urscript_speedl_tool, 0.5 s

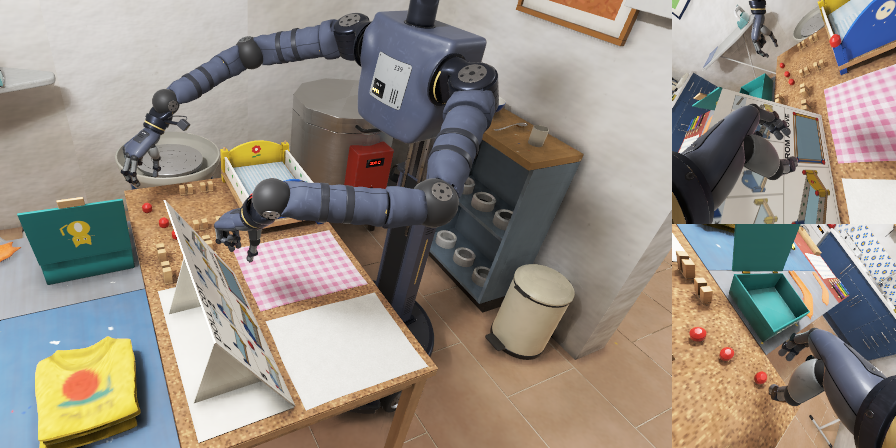R -471 739 1174, 1 100 0, -62 1 -78, 49, tips 15 15 125, 24 78 125, 6 79 126, -10 40 66, -22 39 59. L -132 665 795, 0 100 0, 74 0 -67, 36, tips 15 -21 124, 23 -72 126, 6 -72 125, -10 -40 66, -22 -39 60. Base. Camera 859, 6 58 81, 99 -11 0

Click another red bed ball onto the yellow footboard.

speedl(in_tool([-0.014, 0.009, 0.093, 0.01, 0.00, 0.11]), a=5) # right
rq_move(126) # right
set_thumb([0.000, 0.000, 0.000]) # right
set_index([0.000, 0.000, 0.000]) # right
set_middle([0.000, 0.000, 0.000]) # right
set_ring([0.000, 0.000, 0.000]) # right
set_little([0.000, 0.000, 0.000]) # right
speedl(in_tool([0.000, 0.000, 0.000, 0.00, 0.00, 0.00]), a=5) # left
rq_move(159) # left
set_thumb([0.000, 0.000, 0.000]) # left
set_index([0.000, 0.000, 0.000]) # left
set_middle([0.000, 0.000, 0.000]) # left
set_ring([0.000, 0.000, 0.000]) # left
set_little([0.000, 0.000, 0.000]) # left
set_base([0.000, 0.000, 0.000])
